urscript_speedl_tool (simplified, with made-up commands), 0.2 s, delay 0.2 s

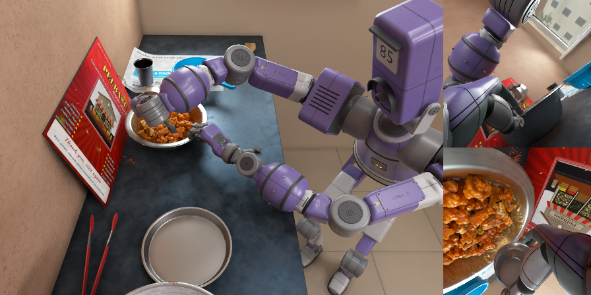R -220 674 871, 23 22 95, -86 50 9, 79, tips 15 0 124, 22 94 125, 4 94 126, -13 88 122. L -71 736 764, -64 57 51, 43 82 -38, 4, tips 15 -39 124, 21 -58 126, 4 -58 125, -13 -55 122. Camera 1652, 1 72 69, 100 -1 0

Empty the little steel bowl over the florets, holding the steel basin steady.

right: speedl(in_tool([-0.026, -0.008, 0.022, -0.33, 0.59, -0.11]), a=5)
right: rq_move(85)
right: set_thumb([0.000, 0.000, 0.000])
right: set_index([0.000, 0.000, 0.000])
right: set_middle([0.000, 0.000, 0.000])
right: set_ring([0.000, 0.000, 0.000])
left: speedl(in_tool([0.000, 0.000, 0.000, 0.00, 0.00, 0.00]), a=5)
left: rq_move(223)
left: set_thumb([0.000, 0.014, 0.000])
left: set_index([0.000, -0.016, 0.000])
left: set_middle([0.000, -0.015, 0.001])
left: set_ring([0.000, -0.015, 0.000])
